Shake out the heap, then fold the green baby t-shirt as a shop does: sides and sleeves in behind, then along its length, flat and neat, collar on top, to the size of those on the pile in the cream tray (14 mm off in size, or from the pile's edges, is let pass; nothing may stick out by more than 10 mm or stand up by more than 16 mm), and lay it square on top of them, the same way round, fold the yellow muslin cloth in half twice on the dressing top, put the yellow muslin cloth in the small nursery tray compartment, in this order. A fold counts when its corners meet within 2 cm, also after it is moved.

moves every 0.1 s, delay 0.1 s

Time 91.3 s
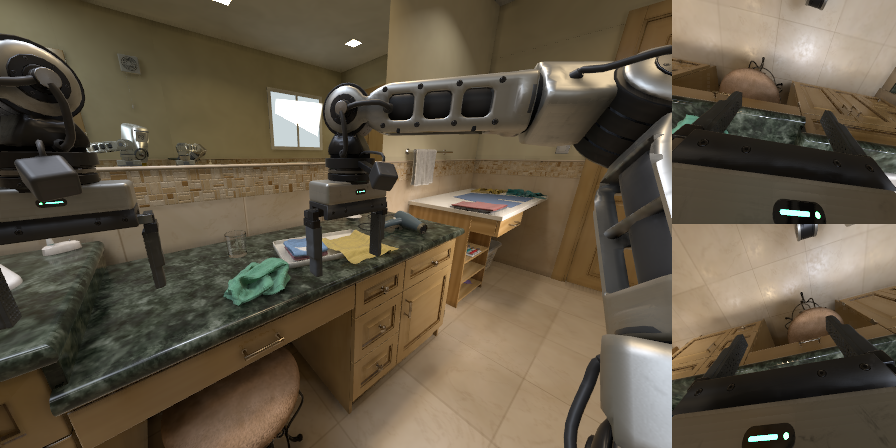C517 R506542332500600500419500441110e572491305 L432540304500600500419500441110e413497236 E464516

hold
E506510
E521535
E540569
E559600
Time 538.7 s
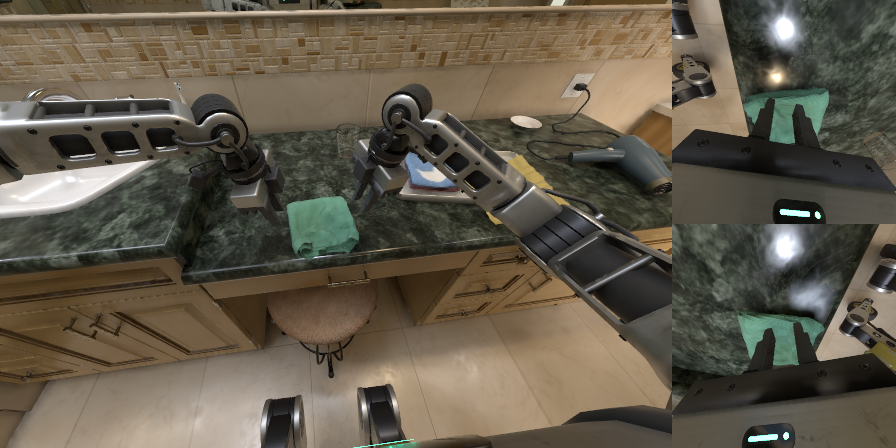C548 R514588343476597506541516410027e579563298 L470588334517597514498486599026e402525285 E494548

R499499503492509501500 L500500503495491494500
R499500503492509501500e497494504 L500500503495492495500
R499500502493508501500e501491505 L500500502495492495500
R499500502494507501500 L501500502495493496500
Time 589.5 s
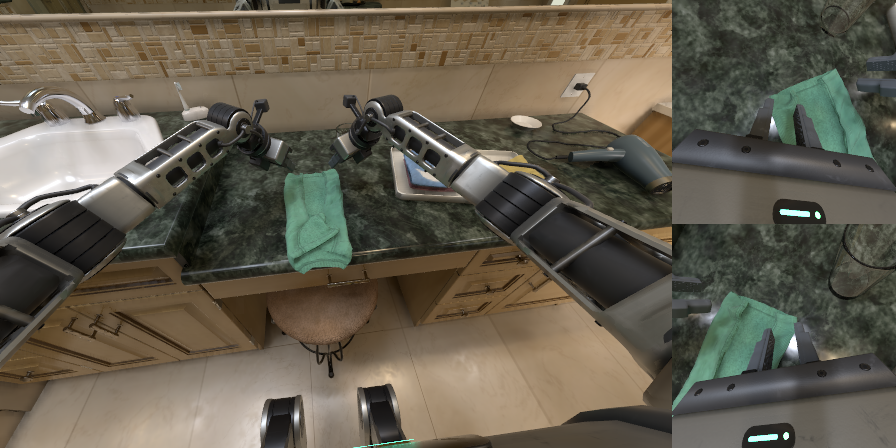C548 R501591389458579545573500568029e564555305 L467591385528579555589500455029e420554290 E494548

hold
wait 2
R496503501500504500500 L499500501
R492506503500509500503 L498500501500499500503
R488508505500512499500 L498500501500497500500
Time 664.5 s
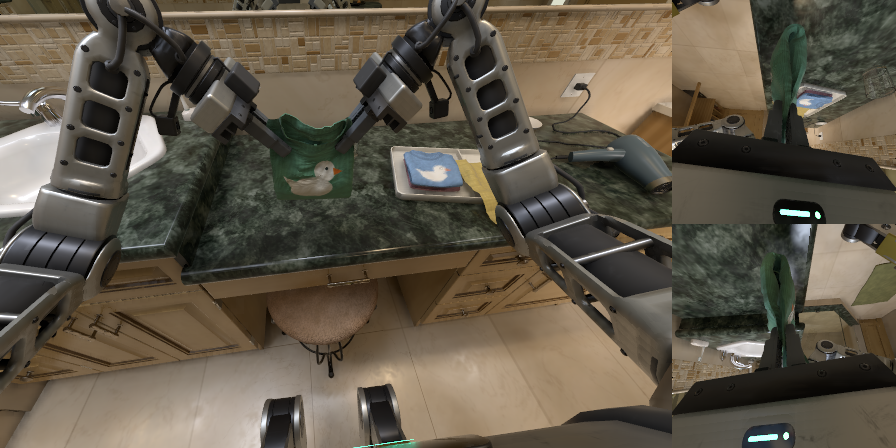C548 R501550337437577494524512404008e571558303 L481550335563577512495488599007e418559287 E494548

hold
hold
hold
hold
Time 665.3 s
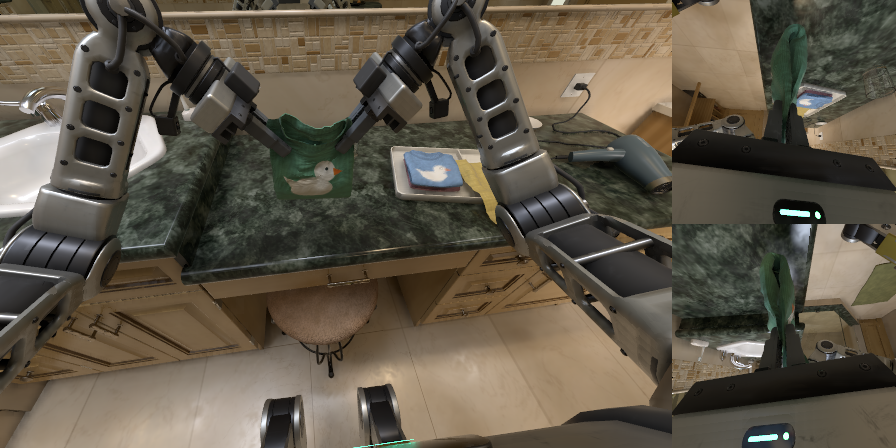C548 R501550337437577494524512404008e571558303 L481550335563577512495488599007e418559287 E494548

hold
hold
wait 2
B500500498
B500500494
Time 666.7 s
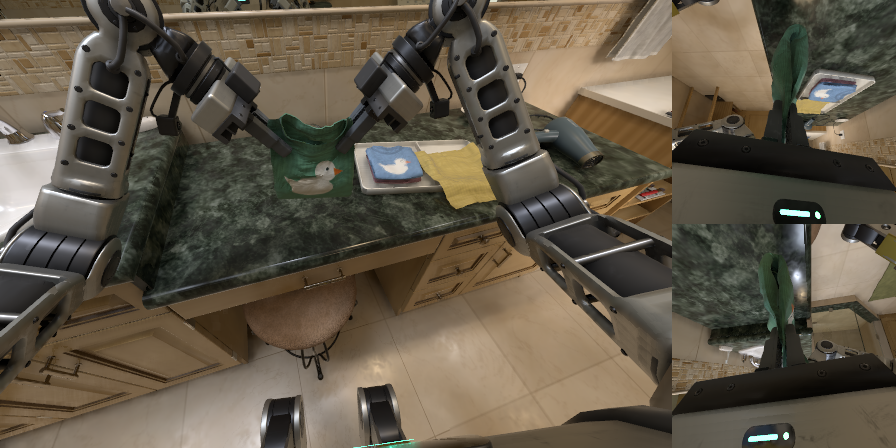C548 R502550337437577494524512404008e571558303 L481550335563577512495488599007e418559287 E494548

L501500500 B500500438
R501500500 B500500434
B500500429
B500500425
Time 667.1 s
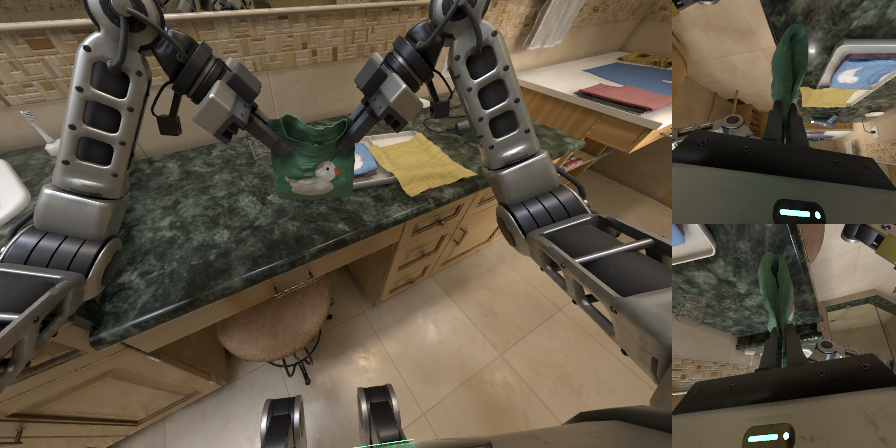C548 R502550337437577494524512404008e572558303 L481550335563577512495488599007e418559287 E494548

B500500422
B500500420
B500500418
B500500416
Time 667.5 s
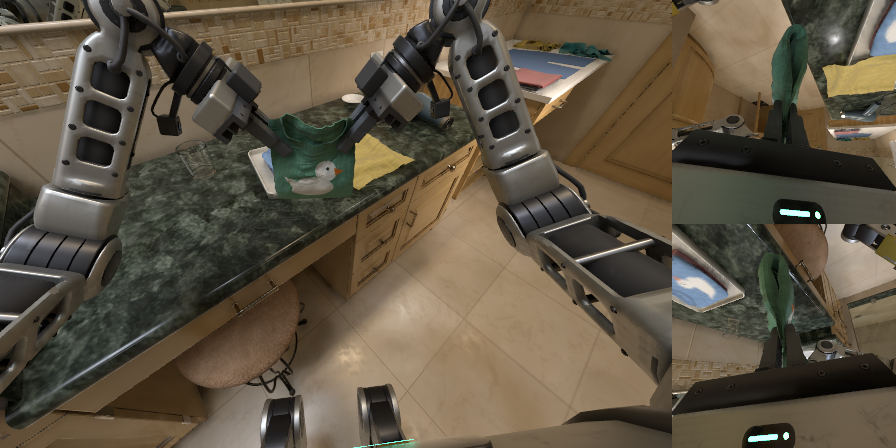C548 R502550337437577494524512404008e572558302 L481550335563577512495488599007e418559287 E494548

R500500500500501500500 B500500415
B500500414
B500500414
B500500415
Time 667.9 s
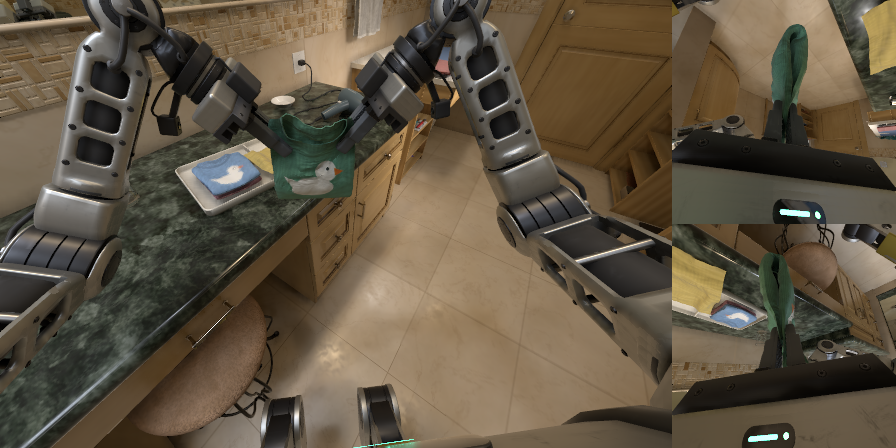C548 R502550337437577495523512403008e572558302 L481550335563577512495488599007e418559287 E494548

B500500417
B500500419
B500500421
B500500424
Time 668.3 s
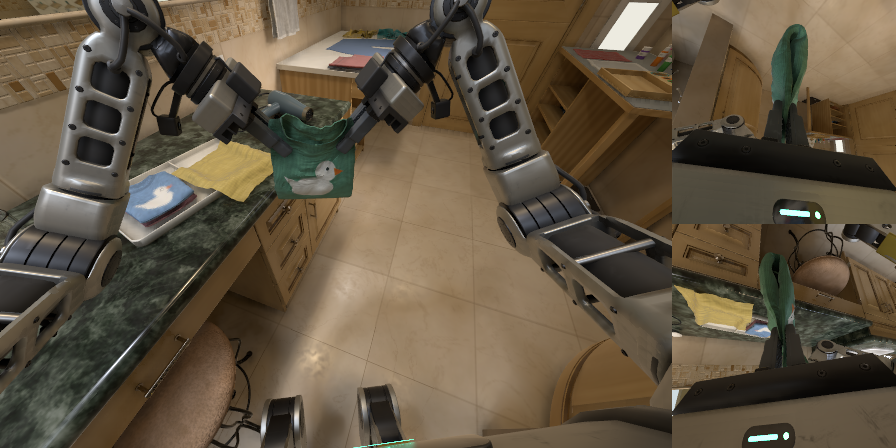C548 R502550337437577495523512403008e572558302 L481550335563577512495488599007e418559287 E494548

B500500427
B500500431
B500500435
B500500440
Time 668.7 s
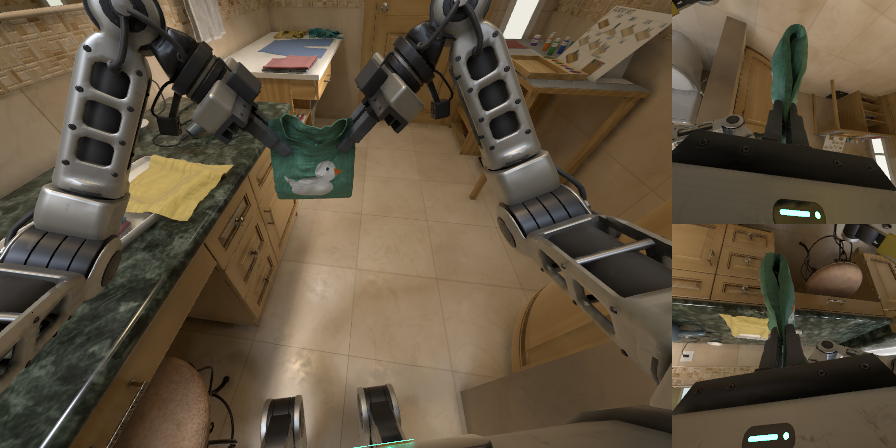C548 R502550337437577495523512403008e572558302 L481550335563577512495488599007e418559287 E494548

B500500446
B500500451
R499500500 B500500457
B500500463
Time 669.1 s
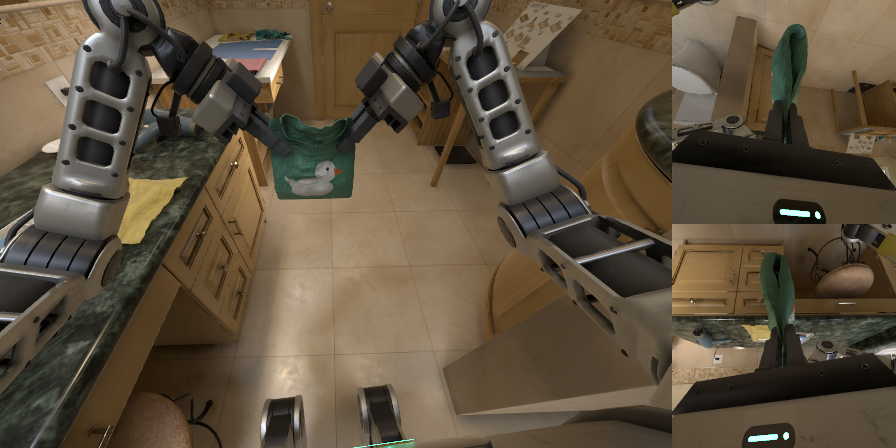C548 R502550337437577495523512403008e572558302 L481550335563577512495488599007e418559287 E494548

L499499500 B500500470
B500500477
L499500500 B500500483
R499500500 L499500499 B500500490
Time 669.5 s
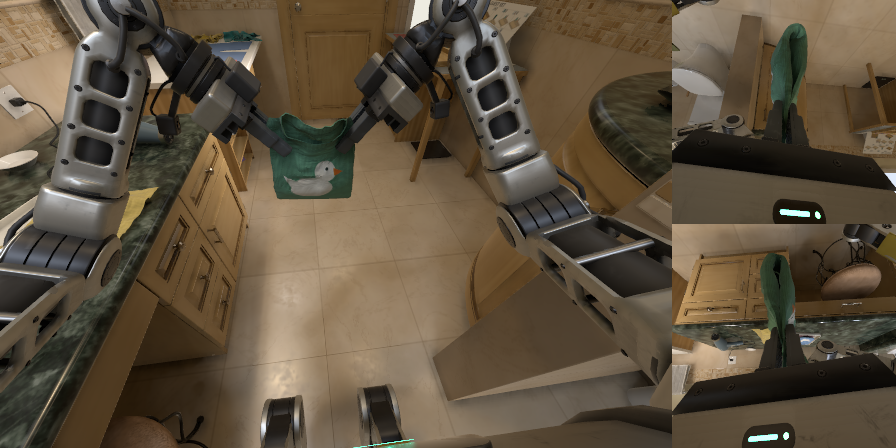C548 R502550338437577495523512403008e571558303 L481550335563577512495488599007e418559287 E494548

L499500499 B502500496
B510500500
R499500500 B524500501
B540500500
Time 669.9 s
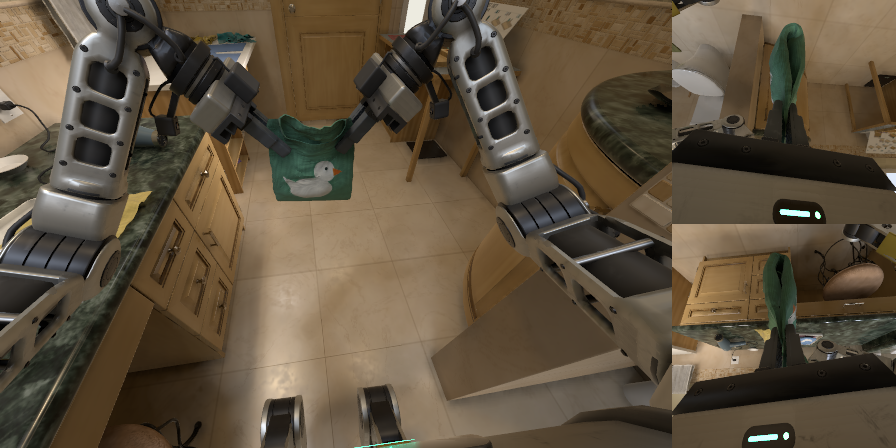C548 R501550338437577495523512403008e571558303 L481550335563577513495488599007e418560287 E494548

R500501502499499500500 B551500500
B558500500
B559500500
B556500500
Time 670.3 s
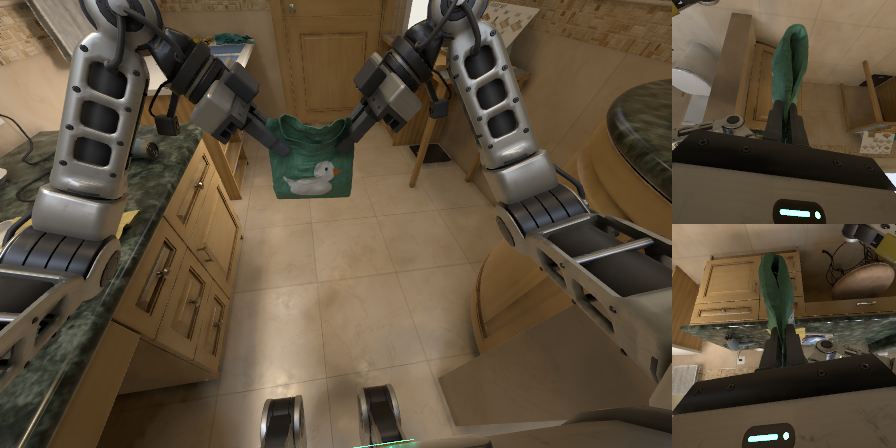C548 R501550337437577494524512404008e571558303 L481550335563577512495488599007e418559287 E494548

B549500500
B537500500
B522500500
B508500501
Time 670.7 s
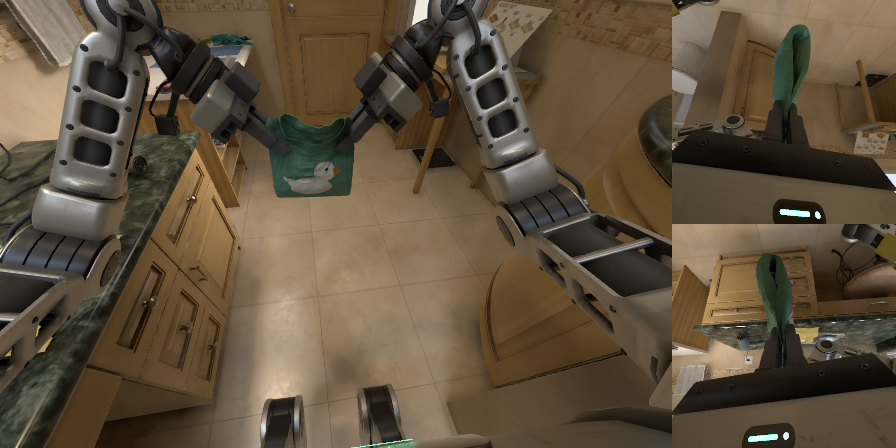C548 R501550337437577493524511404008e571558302 L481550335563577512495489599007e418559286 E494548

B501500505
B501500512
B504500520
B507500527
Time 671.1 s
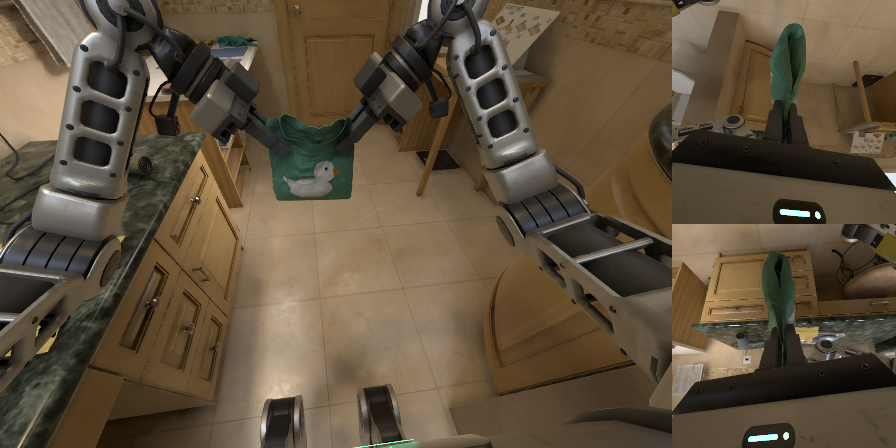C548 R501550337437577494524512404008e571558303 L481550335563577512495488599007e418559287 E494548

R499500500 B509500534
L499500500 B510500542
B512501549
R499500500 L499500500 B513501554
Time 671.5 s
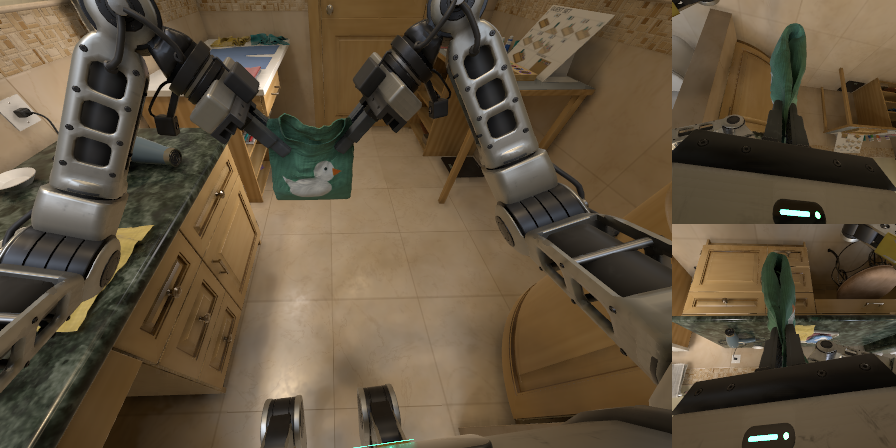C548 R501550337437577494524512404008e571558303 L481550335563577513495488599007e418559287 E494548

B515501560
L500500500500500501500 B516501565
B516501570
B517501574
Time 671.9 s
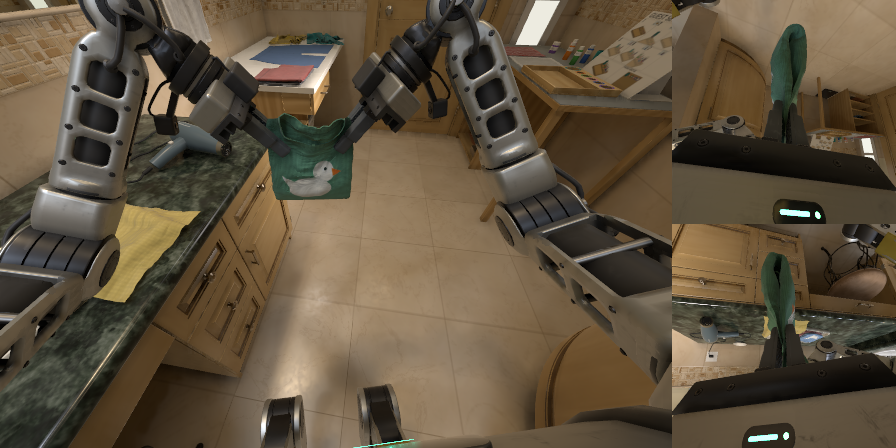C548 R501550337437577494524511404008e571558303 L480550335562577512495488599007e418559287 E494548

B518501578
L499500500 B519501580
R499500500 B519502582
B520502584
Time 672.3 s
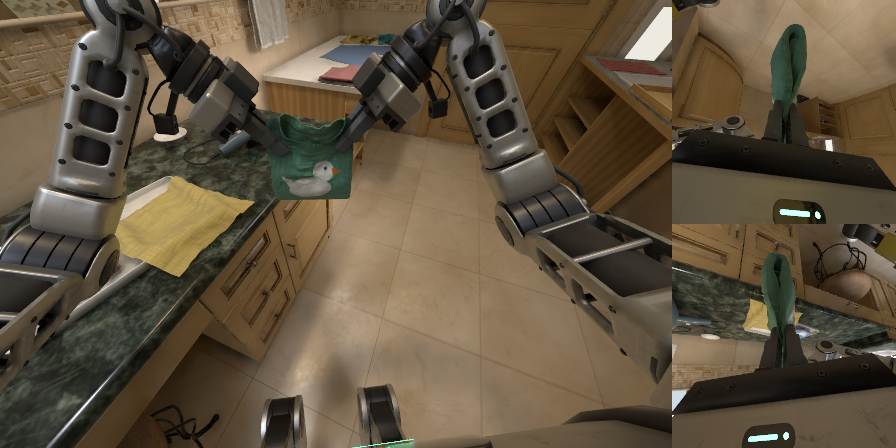C548 R501550337437577494524511404008e571558303 L480550335562577512495488599007e418559287 E494548

B520502585
B520501585
B520501584
B519501582
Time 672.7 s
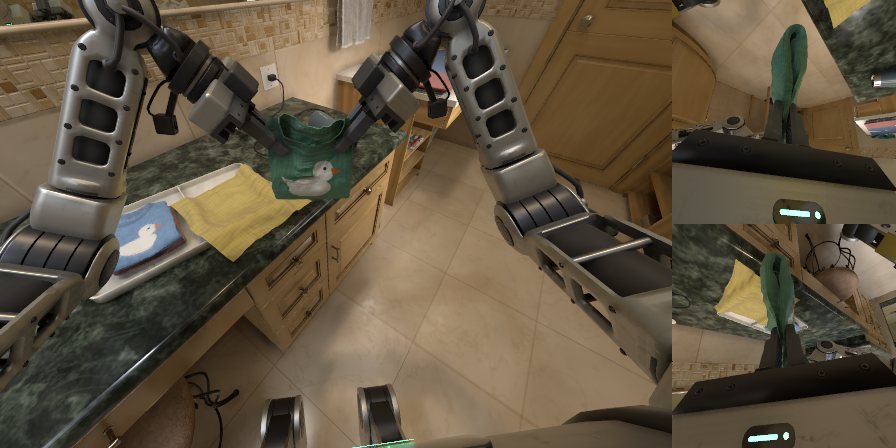C548 R501550337437577494524511404008e571558303 L480550335562577512495488599007e418559287 E494548

B519502580
B518502578
B517501574
B516501570
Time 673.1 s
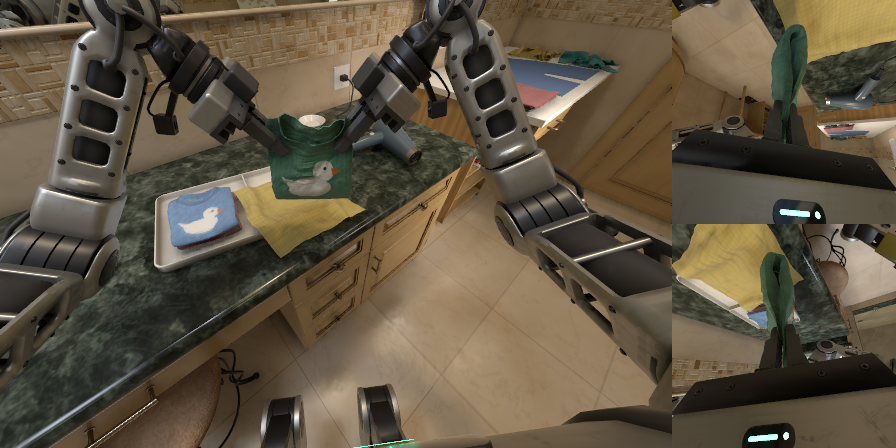C548 R501550337437577494524511404008e571558303 L480550335562577512495488599007e418559287 E494548

B516501565
B514501560
R501500500 B513500555
L501500500 B511500549
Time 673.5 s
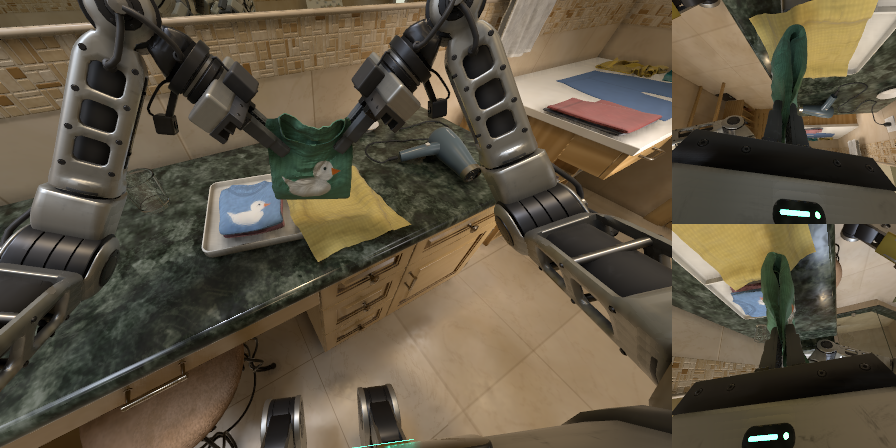C548 R501550337437577494524511404008e571558303 L480550335562577512495488599007e418559287 E494548

B510500542
L501500500 B508501534
B507500527
R501500500 B505500520
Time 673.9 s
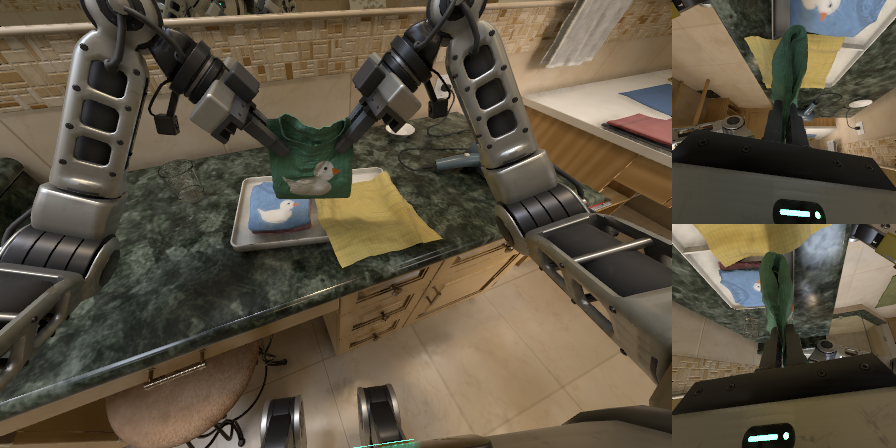C548 R501550337437577494524511404008e571558303 L481550335562577512495488599007e418559287 E494548

B503500513
L501500500
hold
hold
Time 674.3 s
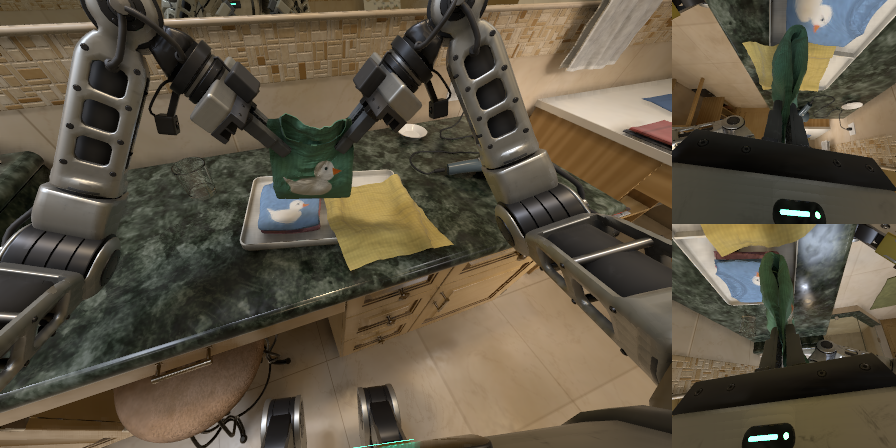C548 R501550337437577494524512404008e571558303 L481550335562577512495488599007e418559287 E494548

hold
hold
hold
hold
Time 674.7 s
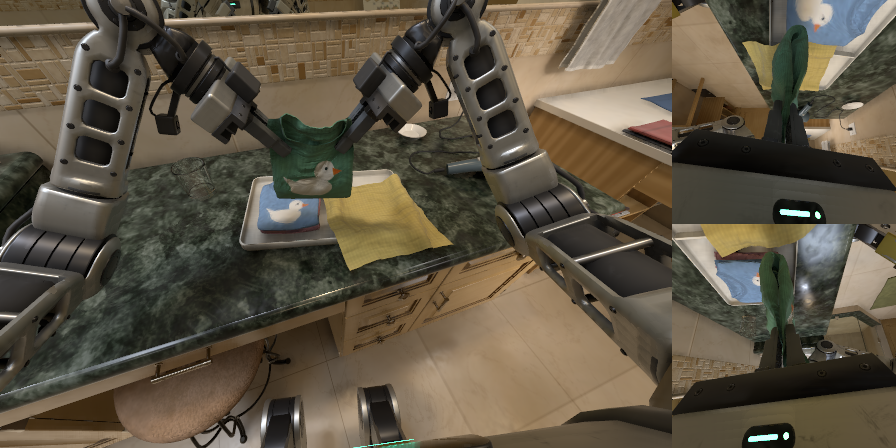C548 R501550337437577494524512404008e571558303 L481550335562577512495488599007e418559287 E494548

hold
hold
hold
hold
